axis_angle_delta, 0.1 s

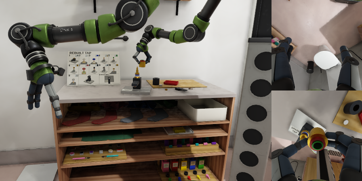R 635 -258 191, 0 0 -100, -39 -92 0, 38, tips 0 -27 129, 12 28 130, -12 28 131. L 443 593 129, 0 0 -100, -100 0 0, 126, tips 0 75 145, 12 -74 147, -12 -74 147. Base. Camera -142 906 344, 56 -79 -24, -81 -58 1

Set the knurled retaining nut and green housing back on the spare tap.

right position: 0.0 2.0 1.4; rotation: 0.02 0.00 1.00 11.5; gripper: 2.3; thumb: 0.0 0.9 -0.4; index: 0.0 -0.7 -0.2; middle: 0.0 -0.8 -0.3
left position: 0.0 0.0 0.0
base: 0.0 0.0 0.0
